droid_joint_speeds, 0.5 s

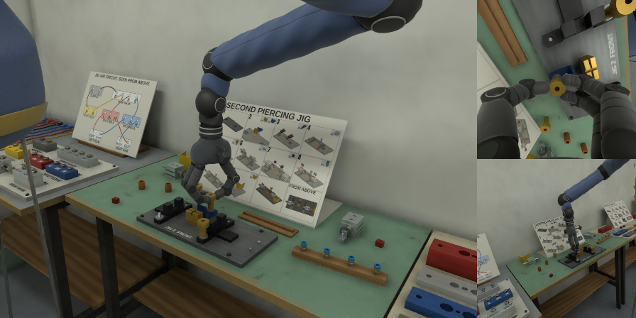R joints 73 50 -104 113 -70 -20 17, 596 -280 56, -1 -1 -100, -70 72 0, 16, tips 0 -22 158, 15 17 159, -15 17 160. Torso joints 882. Base. Camera -317 -604 521, 91 25 -34, 27 -96 2

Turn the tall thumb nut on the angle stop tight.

[-0.11, 0.02, 0.15, 0.00, -0.08, -0.04, 1.77, 0.99, 0.000, 0.000, 0.000, 0.000, 0.000, 0.000, 0.000, 0.000, 0.000, 0.001, 0.000, 0.000, 0.000]
